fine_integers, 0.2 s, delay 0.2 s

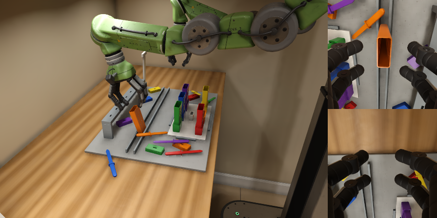R 508 -303 139, 0 0 -100, -100 0 0, 32, tips 18 -24 147, 18 24 146, -18 24 147, -18 -24 147. L 591 122 129, -30 0 -95, 95 -1 -30, 55, tips 18 39 147, 18 -32 147, -18 -33 147, -18 33 147. Base. Camera 297 865 549, 21 -85 -49, -97 -24 0
50822,-30338,13947,-22207,22214,38,3209,1842,-2420,14671,1842,2389,14646,-1842,2447,14663,-1842,-2443,14660,59076,12184,12893,-20705,-20487,3151,5499,1842,3873,14672,1842,-3225,14679,-1842,-3299,14696,-1842,3253,14653,0,0,0

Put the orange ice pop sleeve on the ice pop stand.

50802,-30325,13956,-22209,22218,32,3256,1842,-2408,14677,1842,2421,14654,-1842,2414,14689,-1842,-2394,14686,59090,12215,12494,-20702,-20485,3150,4350,1842,3021,14666,1842,-2610,14577,-1842,-2598,14594,-1842,2657,14553,-12,1,0
